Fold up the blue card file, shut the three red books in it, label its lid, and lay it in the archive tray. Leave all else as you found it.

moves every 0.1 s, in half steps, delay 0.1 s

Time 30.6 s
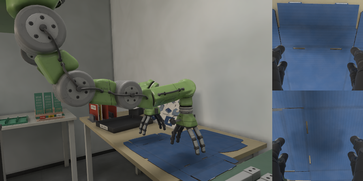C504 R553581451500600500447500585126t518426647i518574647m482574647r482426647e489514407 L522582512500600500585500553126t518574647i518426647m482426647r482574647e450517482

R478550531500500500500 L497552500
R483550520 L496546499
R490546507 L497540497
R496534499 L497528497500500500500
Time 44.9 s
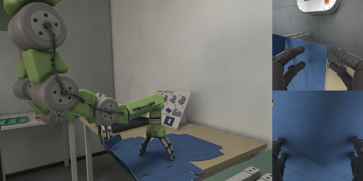C504 R522593462500600501410500543126t518426646i518574647m482574647r482425646e470527405 L453593511518593467456538582052t518534647i518466646m482466647r482534647e398542469

Rt500501500 L521508464500500500500
L515482470
Rt500502501 L507462484
Ri500499500r500502501 L506456491
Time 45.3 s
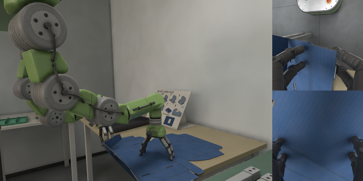C504 R522593463500600500410500543126t518425646i518574647m482574646r482425646e470527405 L456591506518593467456538582054t518536647i518466646m482466647r482534647e397542467

Rm500496502 L506454491501500501500
Rt500502501 L508452486t500497500
L514452483503500503500
Ri500499501 L528456480506500503500t500497500
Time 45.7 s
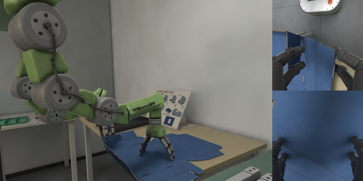C504 R522593463500600500410500543126t518426646i518574646m482574646r482425647e470527405 L457581504517593469456536582053t518535647i518466646m482466647r482534647e398539467

Rr500503501 L544460481507500504500t500497499
L555464478509500506500
L560468472509500506500t500497499
Rt500502501 L566472467511500506500r500499499
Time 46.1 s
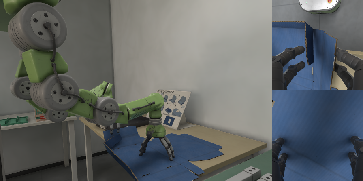C504 R522593462500600501410500543126t518426646i518574647m482574646r482426647e470527405 L468573499514596475455529584052t519534646i518466646m482466647r482535647e403537468

L569478467511500506500
L576486471509500506500
L577494475507500504500
L572502472507500501500r500499500
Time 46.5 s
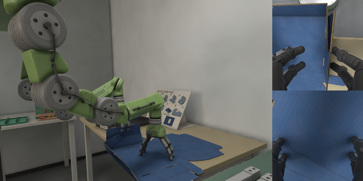C504 R522593462500600500410500543126t518426647i518574647m482574646r482426647e470527405 L484570493509598482454520586052t519534646i518466646m482466647r482534646e414535470

Rm500495502 L558500470507500501500t500498500
L534464480
Ri500498501 L514428500503494500500r500498500
Rr500503501 L510440535504476504500
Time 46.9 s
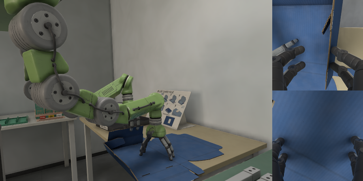C504 R522593462500600500410500543126t518426647i518574646m482574646r482426647e470527405 L492563490508599486452516586051t519533646i518466646m482466647r482534646e421530470

L518470568507456510500r500499500
L524496587510442513500t500501500
R496518493 L525508592513438513500t500502500r500501500
R494496492 L527512593513440510500
